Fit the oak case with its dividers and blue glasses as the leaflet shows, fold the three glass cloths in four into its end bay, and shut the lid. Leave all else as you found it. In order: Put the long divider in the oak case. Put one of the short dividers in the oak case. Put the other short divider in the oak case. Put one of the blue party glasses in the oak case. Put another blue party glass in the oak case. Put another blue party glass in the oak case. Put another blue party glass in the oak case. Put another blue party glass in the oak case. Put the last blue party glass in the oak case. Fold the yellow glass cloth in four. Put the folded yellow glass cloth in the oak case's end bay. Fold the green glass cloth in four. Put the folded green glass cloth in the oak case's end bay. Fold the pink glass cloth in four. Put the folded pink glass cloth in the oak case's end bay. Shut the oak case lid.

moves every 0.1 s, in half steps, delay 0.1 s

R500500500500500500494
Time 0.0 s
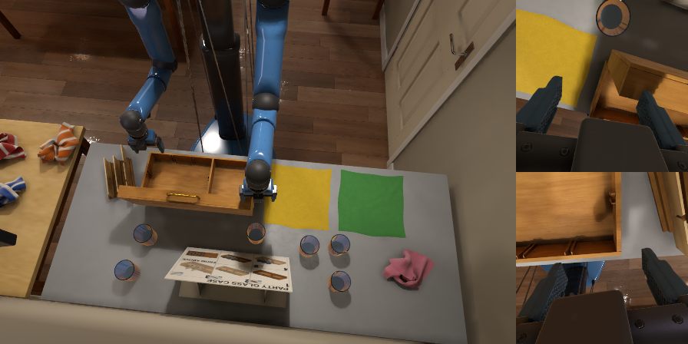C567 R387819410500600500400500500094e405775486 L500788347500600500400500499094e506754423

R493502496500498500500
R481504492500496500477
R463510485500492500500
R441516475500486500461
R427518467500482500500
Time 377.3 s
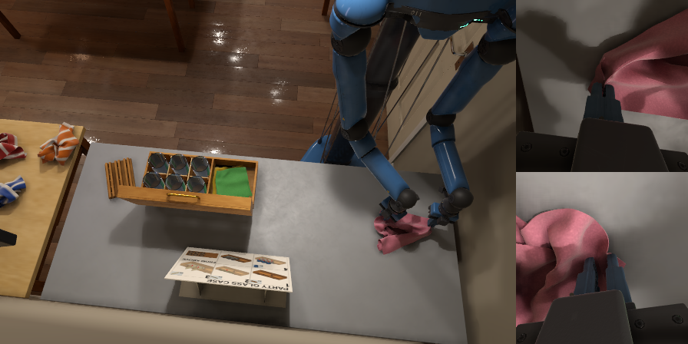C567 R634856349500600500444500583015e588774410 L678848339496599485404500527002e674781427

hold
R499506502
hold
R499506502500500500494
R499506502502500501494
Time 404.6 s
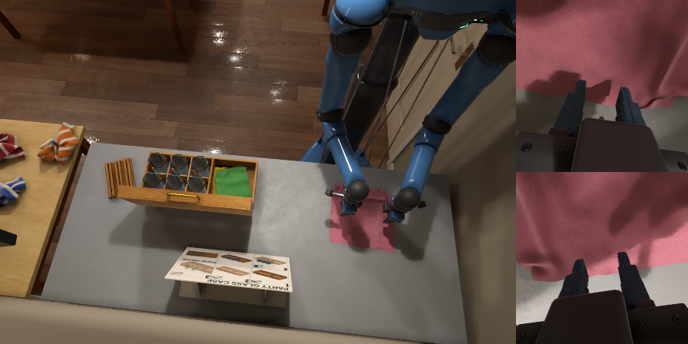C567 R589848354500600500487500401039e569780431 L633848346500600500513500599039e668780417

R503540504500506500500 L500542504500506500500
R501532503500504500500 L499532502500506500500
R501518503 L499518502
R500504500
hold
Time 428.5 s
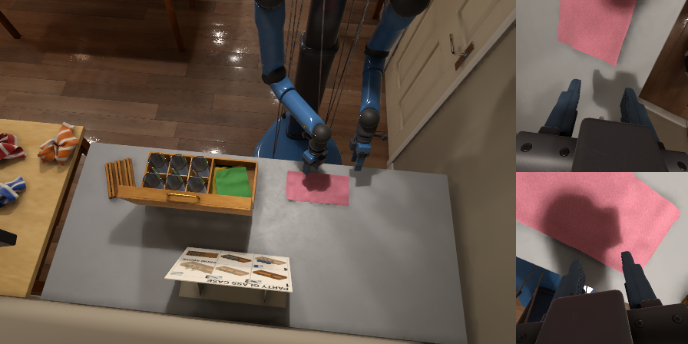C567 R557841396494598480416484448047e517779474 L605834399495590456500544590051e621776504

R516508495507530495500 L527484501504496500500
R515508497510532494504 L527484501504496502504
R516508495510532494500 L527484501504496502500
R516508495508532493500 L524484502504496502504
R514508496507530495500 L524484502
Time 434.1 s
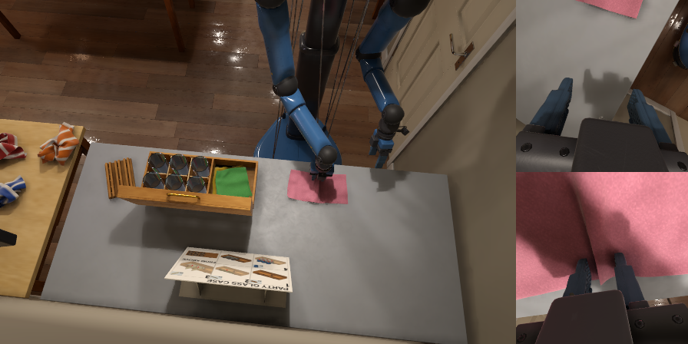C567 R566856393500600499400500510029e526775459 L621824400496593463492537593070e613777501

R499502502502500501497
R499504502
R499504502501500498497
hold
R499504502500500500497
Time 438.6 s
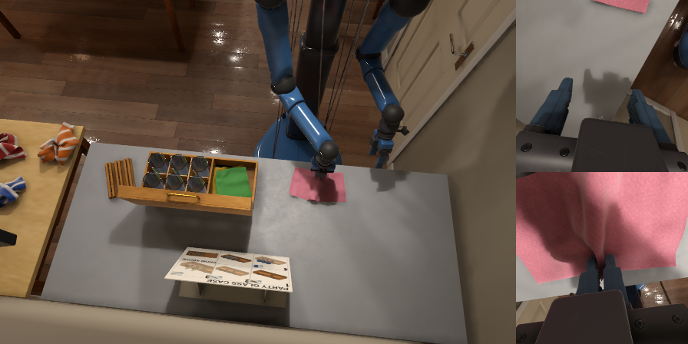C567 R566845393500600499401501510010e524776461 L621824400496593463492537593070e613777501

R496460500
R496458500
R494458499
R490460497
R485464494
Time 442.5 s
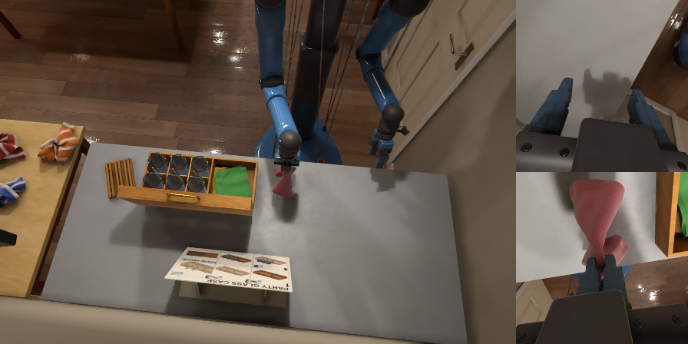C567 R527819389500600500401500511010e513778466 L621824399496593463492537593070e613777501

R488500501
R483500502500502500500
R477502501
R472502501500502500500
R470502500
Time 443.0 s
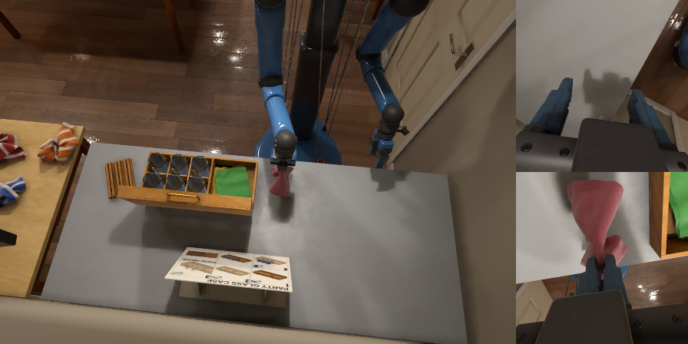C567 R522820389500600500401500511010e512779467 L621824399496593463492537593070e613777501

R466502500500502500500
R463504501500504500500
R463504501
R461504501499502502500
R461504501499504502500
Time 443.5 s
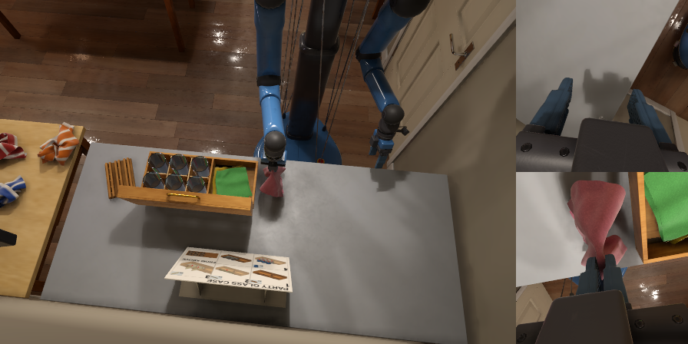C567 R513821389501600500401501514010e509779468 L621824399496593463492537593070e613777501

R463504501
R462506502502502501500
R462508502502502501500
R463510501500502500500
R462510502500502500500
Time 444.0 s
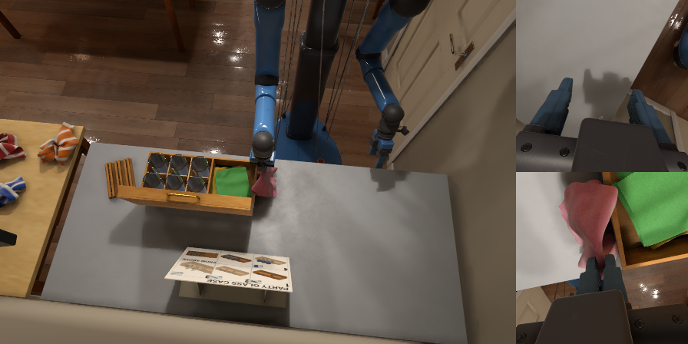C567 R502823390500600500401500516010e508779468 L621824399496593463492537593070e613777501

R463510505
R464510503499502502500
R464510503499504502500
R462510502
R464510503
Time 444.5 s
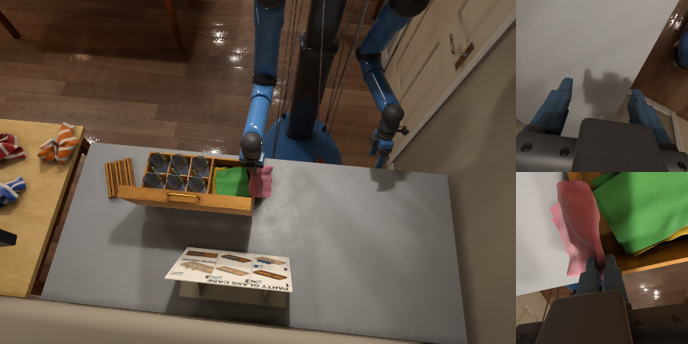C567 R492826391500600500402500519010e506779468 L621824400496593463492537593070e613777501

R464510503500502500500
R464512503
R465514502
R467512503
R470510502
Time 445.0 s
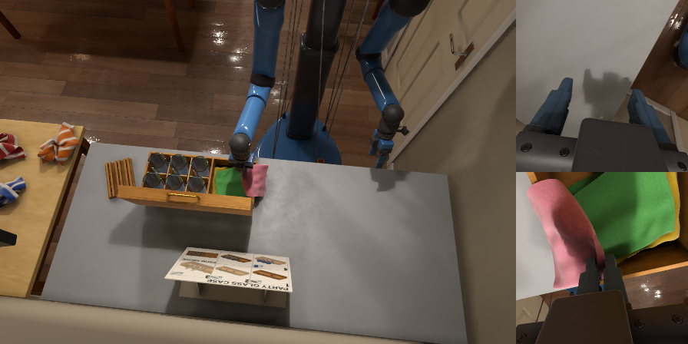C567 R482829392501600500402500520010e504779468 L621824400496593463492537593070e613777501

R474508502500502500500
R478506502
R483506502
R486506501
R490504501
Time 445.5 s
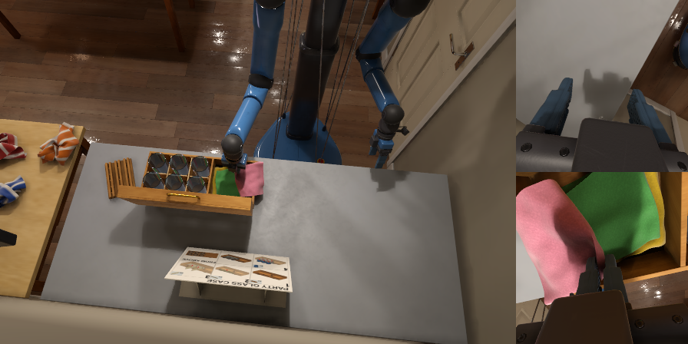C567 R476831392501600500402501520010e502778467 L621824399496593463492537593070e613777501

hold
R499500502
hold
hold
hold
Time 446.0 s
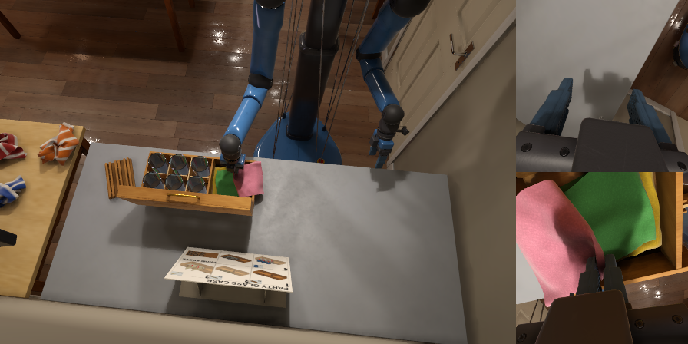C567 R475832392501600500402500520010e502778467 L621824399496593463492537593070e613777501

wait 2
R496500500500502500500
R492502498500504500500
R485506499500506500500
R478508499499510502500
R473510499499512502500
R471512498500512500500
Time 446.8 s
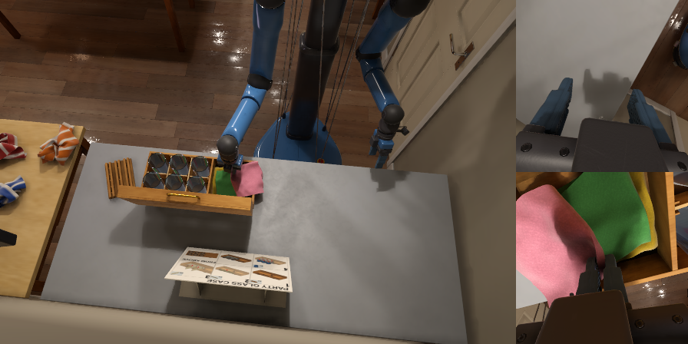C567 R471833392500600500404500526010e501778466 L621824399496593463492537593070e613777501

R470512500500512500500
R470514500500512500500
R472516501499510502500
R473518504499510502500
R477520506500508500500
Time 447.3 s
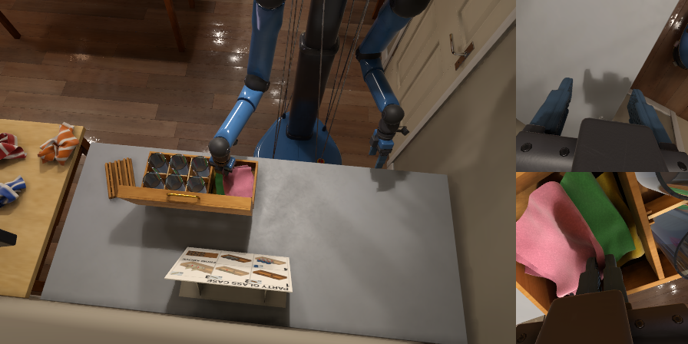C567 R463838392500600500407500536010e498777464 L621824399496593463492537593070e613777501

R481520506500506500500
R488520505
R492520507
R494516506
R496508503500502500500
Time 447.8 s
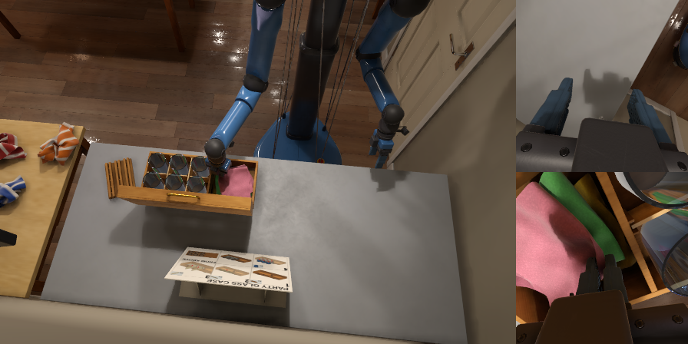C567 R459843394500600500408500540010e497777464 L621824399496593463492537593070e613777501

hold
R500500500
hold
hold
R500500500500500500518
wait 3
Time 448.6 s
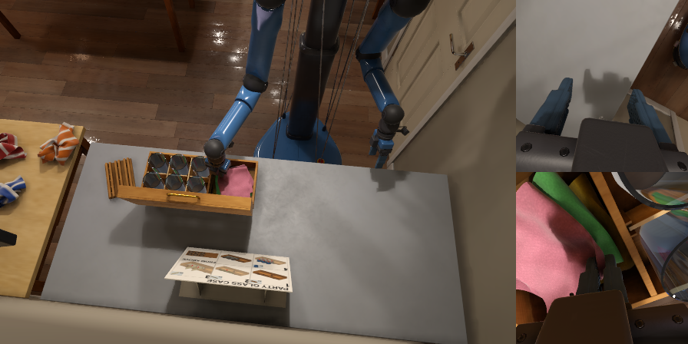C567 R459844394500600500409500541015e497777464 L621824399496593463492537593070e613777501

hold
hold
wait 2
R502486501500498500500
R502470501
R504452502500494500500
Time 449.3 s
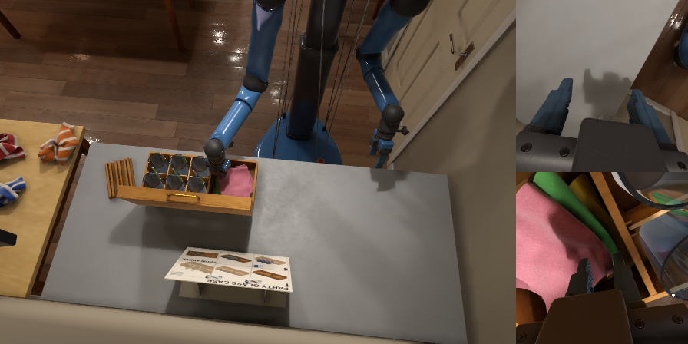C567 R459842394500600500408500540028e497777464 L621824399496593463492537593070e613777501

R506440501500488500500
R509436500500484500500
R509440500503482499500
R506452501503484499500
R504464500500488500500
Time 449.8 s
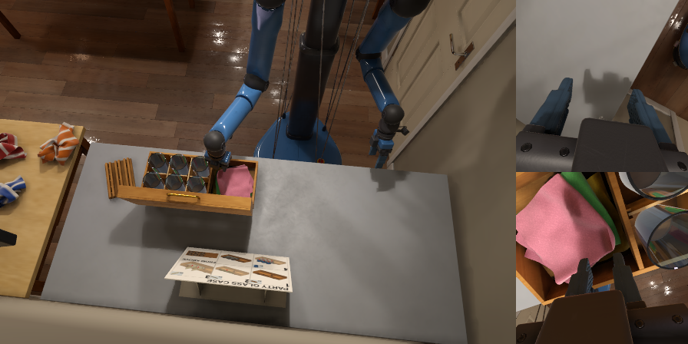C567 R461826394500600500404500528028e498777464 L621824400496593463492537593070e613777501

R503480499
R502494501500498500500
hold
hold
R503502499
R509506496500498500494
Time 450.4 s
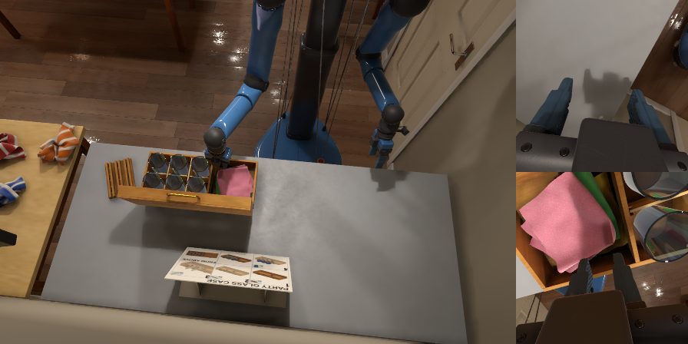C567 R461823394500600500403500524028e498777464 L621824400496593463492537593070e613777501

R519510494
R528514495500498500487
R536520492500496500500
R542524489500496500487
R543524487500496500500
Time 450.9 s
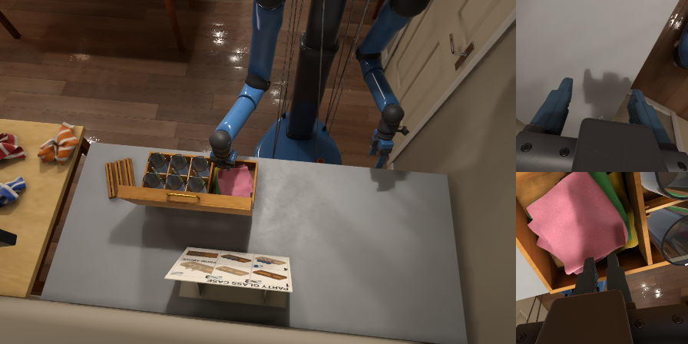C567 R468827392500600500402500521009e500778465 L621824400496593463492537593070e613777501

R543526487500496500493
R541526488499496497500
R537530490499496497500
R529534493500496500500
R521540495
